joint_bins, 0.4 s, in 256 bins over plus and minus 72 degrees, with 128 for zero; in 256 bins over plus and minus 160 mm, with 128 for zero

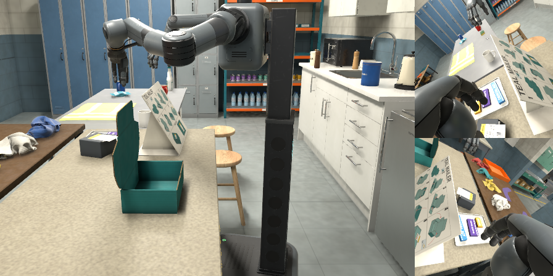R joints 37 93 -37 103 121 -60 -46, 538 -355 1120, -1 0 -100, 49 87 -1, 83, tips 17 -3 124, 28 96 125, 6 97 125, -17 96 121. L joints 24 74 -20 125 93 -66 -19, 496 200 1111, -1 0 -100, -42 91 0, 69, tips 17 -4 123, 27 -89 124, 6 -89 124, -16 -90 121. Torso joints 779. Base. Camera -177 1585 1325, 22 -93 -29, -97 -23 0

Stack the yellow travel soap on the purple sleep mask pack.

128 129 128 128 129 128 128 219 128 128 128 128 128 128 128 128 128 128 128 128 128 128 128 129 128 128 128 182 128 128 128 128 128 128 128 128 128 128 128 128 128 165 132 151
